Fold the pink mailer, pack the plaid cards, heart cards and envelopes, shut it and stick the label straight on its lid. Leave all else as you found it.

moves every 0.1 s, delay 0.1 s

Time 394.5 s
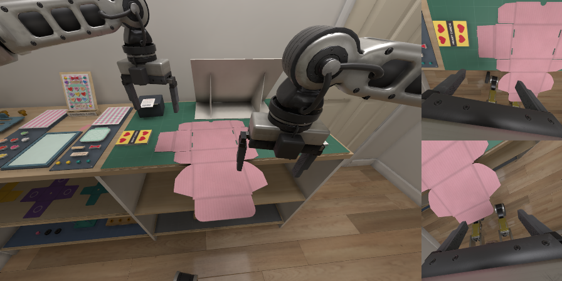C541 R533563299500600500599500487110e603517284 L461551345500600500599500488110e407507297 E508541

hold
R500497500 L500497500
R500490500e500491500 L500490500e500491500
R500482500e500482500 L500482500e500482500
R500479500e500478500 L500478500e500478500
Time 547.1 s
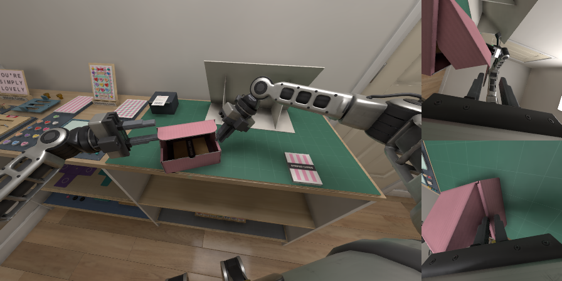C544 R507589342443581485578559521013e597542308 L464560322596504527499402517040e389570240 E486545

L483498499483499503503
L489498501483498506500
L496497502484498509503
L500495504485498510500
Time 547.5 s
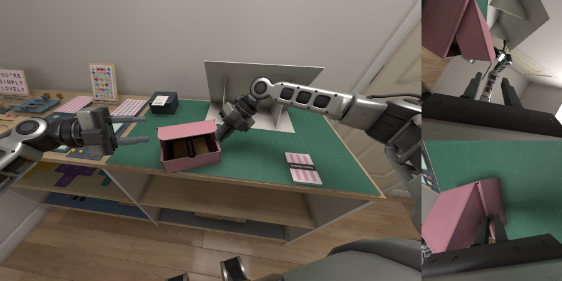C544 R507589342443581485578559521013e597542308 L459558322595519526507409541046e384562241 E486545

L500496504484497509503
L500496504484496509500
L499495504485495510503
L499495504485495510500
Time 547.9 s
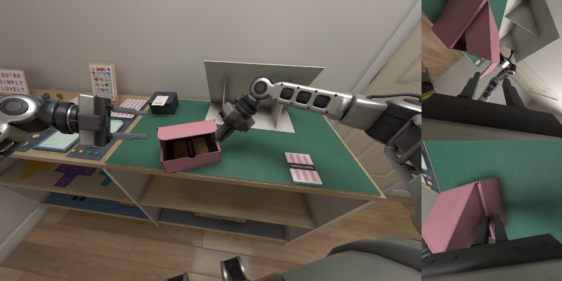C544 R507589342443581485578559521013e597542308 L459556323588540525517424563052e382553246 E486545

L500496505485495510504
L501496505485494510500
L502496505486493510504
L503497505486492510500
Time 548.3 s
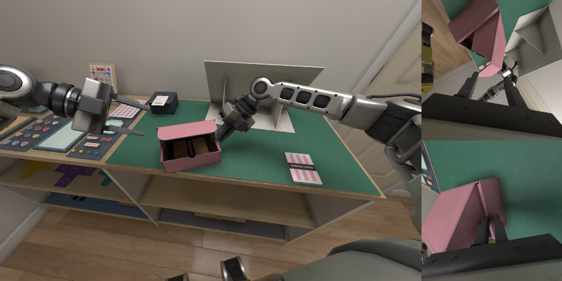C544 R507589342443581485578559521013e597542308 L460554325581555522520440578060e383545252 E486545

L504498505486492510506
L506498506487492511500
L508499507487492511507
L510500508488491511500e513479523
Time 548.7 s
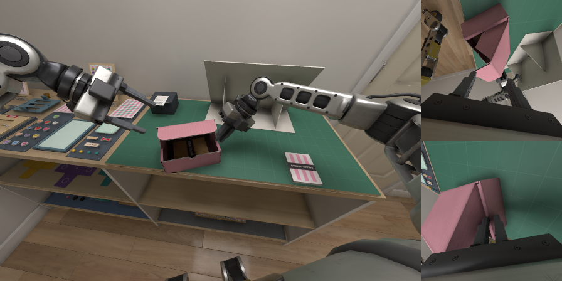C544 R507589342443581485578559521013e597542308 L463553327567573518517462591073e386538261 E486545

L513501508489490511509
L516502509489490511500
L518504509489490512508
L519504510490489512500
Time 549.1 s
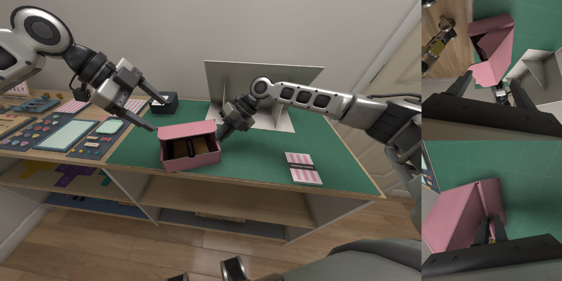C544 R507588342443581485578559521013e597542308 L469553330553584514509478597090e394530271 E486545

L519504510491489512507
L518505510491489511500
L518505509492488511500
L518506508492487511500
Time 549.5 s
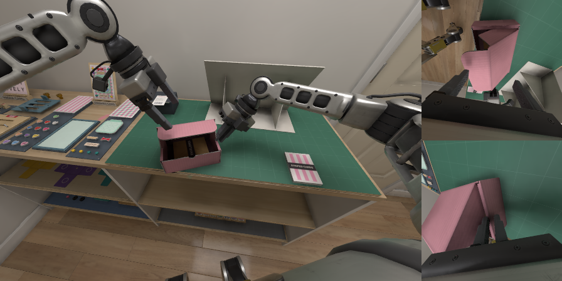C544 R507588342443581485578559521013e597542308 L477555334536593510495492600097e406523281 E486545

L518506507493487511500
L518507507493487511500
L516507506494488510503
L510505504497492507500
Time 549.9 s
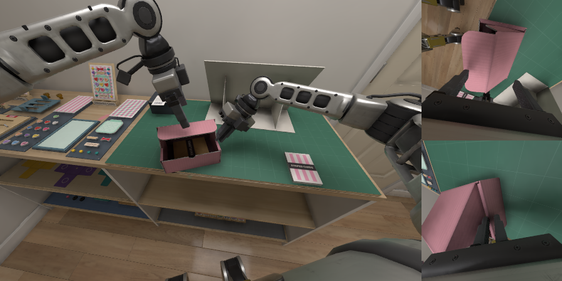C544 R507588342443581485578559521013e597542308 L484558336519598505477500597100e420518288 E486545

hold
hold
hold
hold
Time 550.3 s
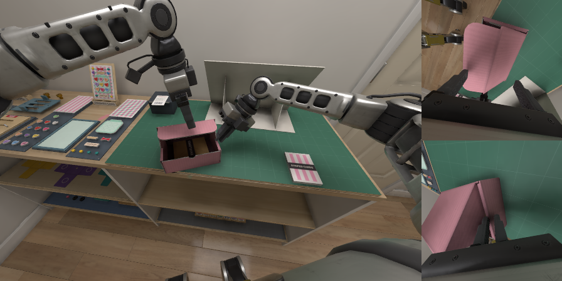C544 R507588342443581485578559521013e597542308 L485558336516599505474499597100e422517289 E486545

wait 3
L500502502
hold
hold
L499501502
hold
L500502501
L501511498499500499500
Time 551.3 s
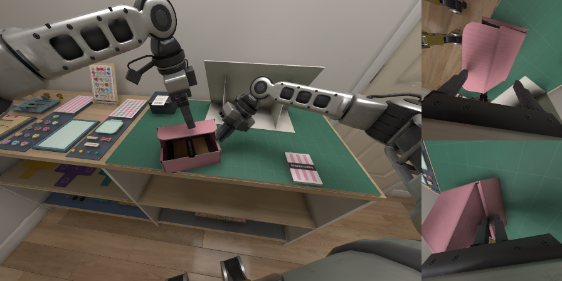C544 R507588342443581485578559521013e597542308 L485558337516599505474499597100e422518289 E486545

L501520495
L501524493501500500500e492508498
L502524492503500501500
L502524493505500501500
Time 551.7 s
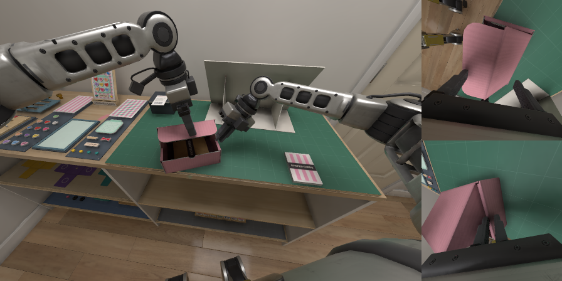C544 R507588342443581485578559521013e597542308 L486566334517598506474499597100e419521288 E486545

L501525496507499501489
L499522503511499503500
L499517509515499504473e495506498
Re498499501 L500511508514500504500e499538501
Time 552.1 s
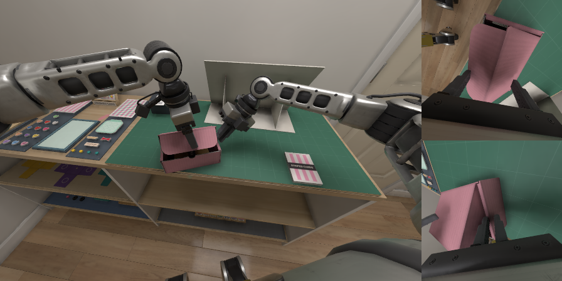C544 R507588342443581486578559521013e597542308 L486575333513597519473485595075e416525287 E486545

L498505506512499503500e501552499
L497504505510498502500e502542497
L498504504509498502492e503532496
L499507502508499502500e505529496
